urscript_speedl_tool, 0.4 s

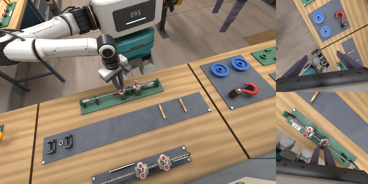R -124 557 348, 0 100 0, -69 0 -73, 18. L 345 347 551, 0 100 0, -6 0 -100, 128. Base. Camera 646, -4 87 48, 100 5 0

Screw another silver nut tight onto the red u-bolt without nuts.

speedl(in_tool([0.000, 0.000, -0.002, -0.01, 0.00, 1.96]), a=5) # right
rq_move(230) # right
speedl(in_tool([0.000, 0.000, 0.000, 0.00, 0.00, 0.00]), a=5) # left
rq_move(0) # left
set_base([0.000, 0.000, 0.000])
